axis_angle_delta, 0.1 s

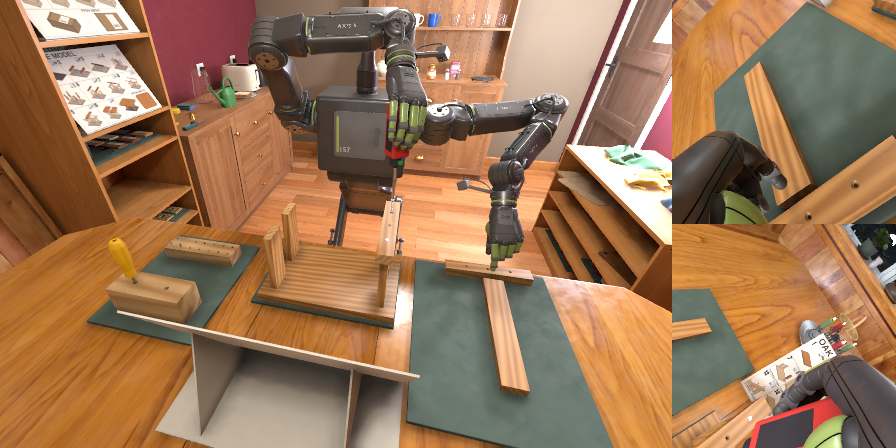R 371 141 1165, 11 -11 -99, 90 44 5, 36, tips 6 20 123, 21 69 125, 5 73 126, -13 76 121, -29 82 110. L 313 402 844, -1 6 -100, -100 -2 1, 32, tips 15 -14 124, 15 -80 125, 6 -43 74, -10 -40 66, -21 -39 59. Base. Camera 1055 164 1397, -81 -20 -56, -24 97 0

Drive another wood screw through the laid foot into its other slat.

right position: 0.0 0.0 -0.2; rotation: -0.63 -0.67 -0.38 0.1; gripper: 2.1; thumb: 0.4 3.2 -0.9; index: -0.1 -1.5 -0.5; middle: 0.0 -1.0 -0.3; ring: 0.1 -0.4 -0.1; little: 0.2 0.0 0.0
left position: 0.0 0.0 0.0; rotation: -0.47 -0.19 0.86 0.2; gripper: 3.3; thumb: 0.0 0.0 0.0; index: 0.0 0.0 0.0; middle: -0.1 0.0 0.0; ring: 0.0 0.0 0.0; little: 0.0 0.0 0.0
